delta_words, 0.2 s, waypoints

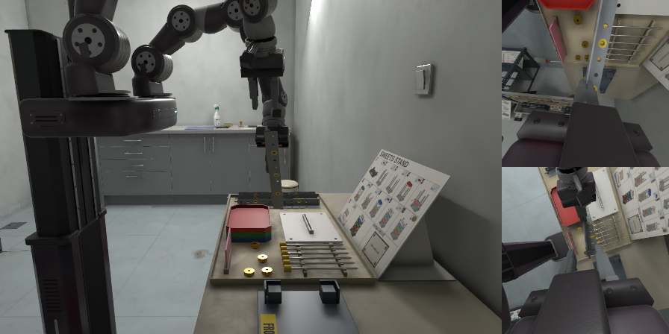R 35 11 827, 8 92 39, 98 -1 -18, 38. L 54 195 936, -9 85 -52, 98 0 -17, 2. Base. Camera 444, 0 20 98, 100 1 0

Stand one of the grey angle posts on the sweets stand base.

R right 1 down 23 away 6 tipaway 0 L right 0 tipaway 0 close 2 B500500500
